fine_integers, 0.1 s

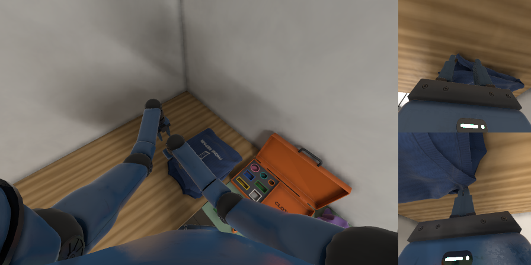R 505 171 910, 25 24 -94, -68 73 0, 2. L 621 233 912, -8 -7 -99, 68 -73 0, 43. Base. Head 3 54. Camera 103 4 1687, 58 3 -81, 5 -100 0
50521,17147,91035,-10330,26100,1859,163,62085,23278,91241,28829,11347,-1567,4331,0,0,0,510,9502

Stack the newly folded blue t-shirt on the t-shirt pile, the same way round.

49974,16006,92585,-10225,25810,1957,254,62051,23103,91496,28726,11310,-2037,4331,-3,-6,3,495,9500
